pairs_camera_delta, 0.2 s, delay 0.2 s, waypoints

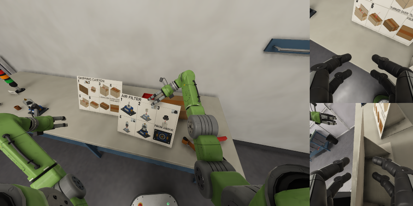R -16 -16 674, -81 53 26, 19 -18 97, 44, tips 19 -30 146, 18 30 146, -18 31 147, -18 -30 147. L -537 114 574, -16 17 97, 97 -18 19, 40, tips 18 28 146, 18 -28 147, -18 -27 146, -18 28 146. Base. Head -3 44. Camera 713, 0 -72 -70

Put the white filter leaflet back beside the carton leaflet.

R: position x=+27 y=-27 z=-56 rotation rx=-0.1 ry=+0.1 rz=-0.6 grip=+1 index index_x=+0 index_y=+0 index_z=+0 middle middle_x=+0 middle_y=+0 middle_z=+0 ring ring_x=+0 ring_y=-1 ring_z=+0 | L: position x=-1 y=+0 z=+1 rotation rx=-0.4 ry=+0.0 rz=+0.1 grip=+1 index index_x=+0 index_y=-1 index_z=+0 middle middle_x=+0 middle_y=+0 middle_z=+0 ring ring_x=+0 ring_y=+0 ring_z=+0 | base forward=+0 left=-1 turn_left=+0.0
